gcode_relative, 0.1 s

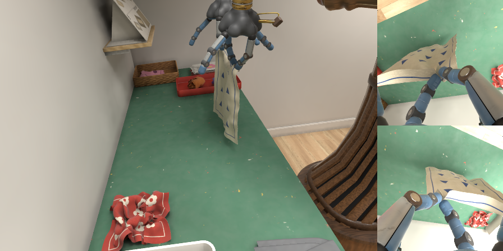R 682 -136 356, 6 13 -99, 42 90 14, 0, tips 0 -9 178, 140 0 161, 0 11 178, -141 0 161. L 679 107 356, 6 -12 -99, -44 89 -14, 0, tips 0 10 179, 153 0 151, 2 -9 175, -140 0 160. Base. Camera 869 934 644, 0 -85 -52, -99 7 -10

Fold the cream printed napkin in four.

T1 G91 G1 X0.0 Y0.0 Z0.0 A0.0 B0.0 C0.0 S0.0
